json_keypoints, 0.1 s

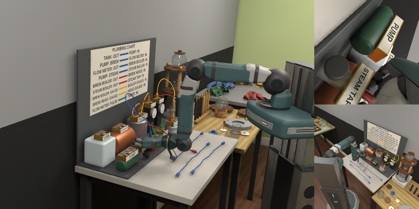R 572 -320 93, 41 -91 -11, 91 40 8, 14, tips 17 26 106, 17 67 108, 6 43 72. Base. Camera 965 1376 777, -26 -93 -27, -97 25 6
{"arm": {"points": [523.2, -210.8, 106.6, 556.3, -326.4, 91.4, 587.5, -312.8, 94.2], "thumb": [17.0, 26.0, 106.2], "index": [17.1, 67.5, 107.9], "middle": [6.5, 43.0, 72.3]}, "base": [0.0, 0.0, 0.000]}

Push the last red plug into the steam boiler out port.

{"arm": {"points": [521.4, -207.2, 107.0, 555.1, -322.6, 91.8, 586.1, -308.9, 94.6], "thumb": [17.0, 26.3, 106.1], "index": [17.1, 67.3, 108.0], "middle": [6.5, 43.7, 73.7]}, "base": [-0.1, 0.0, 0.000]}
